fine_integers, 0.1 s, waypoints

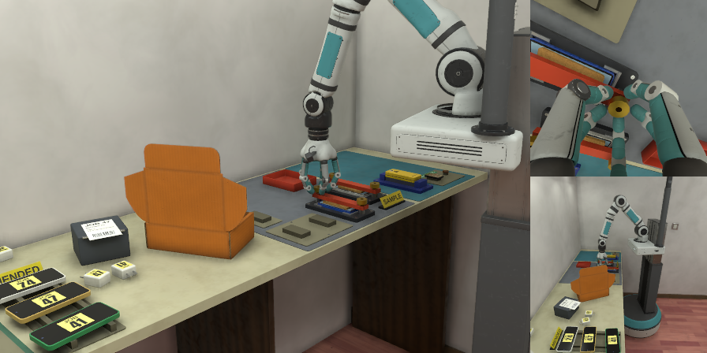R 462 21 56, 0 0 -100, 76 -65 0, 35, tips 0 -26 146, 24 -8 147, 15 21 147, -15 20 147, -24 -8 146. Base. Camera -364 1521 600, 54 -79 -28, -83 -55 -3
46171,2062,5591,28513,13182,-22,3517,0,-2575,14620,2441,-823,14667,1523,2091,14690,-1481,2031,14655,-2440,-822,14645,0,0,0

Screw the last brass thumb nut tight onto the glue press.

46205,2089,5543,26648,16623,-33,3457,0,-2536,14619,2414,-851,14666,1530,2102,14687,-1481,2046,14651,-2367,-816,14640,-6,65,0
